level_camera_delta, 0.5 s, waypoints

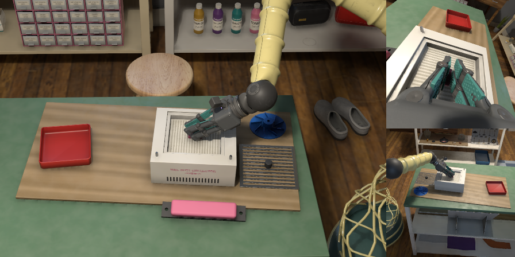R 23 1217 1220, -79 62 3, 5 0 100, 11. Base. Camera 1332, 1 70 71, 100 -2 0

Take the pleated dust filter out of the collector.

R501483499500500500489
